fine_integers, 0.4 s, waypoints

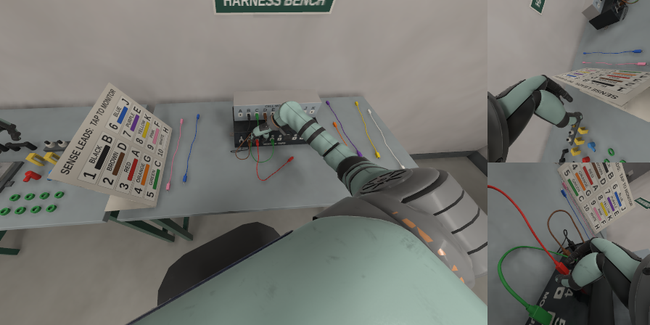R 478 -314 63, 15 -7 -99, 42 91 0, 15, tips 13 20 104, 13 59 105, 5 37 62. L 499 325 353, 17 18 -97, -72 70 0, 15, tips 13 -20 104, 13 -59 105, 5 -36 62. Base. Head -26 55. Camera 71 -32 627, 49 -25 -83, -44 -90 1
47810,-31409,6252,6367,29138,-527,1546,1275,1981,10427,1317,5856,10521,487,3718,6229,49917,32544,35264,-11309,26766,1441,1494,1336,-1977,10393,1285,-5864,10522,534,-3599,6234,0,0,0,-4577,9602

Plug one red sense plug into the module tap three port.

46494,-31947,15385,8270,28608,-763,1533,1297,1911,10448,1293,5843,10524,480,3701,6412,49959,32568,35242,-11310,26762,1450,1521,1288,-1916,10465,1327,-5822,10535,529,-3662,6208,-21,7,1,-4585,9601
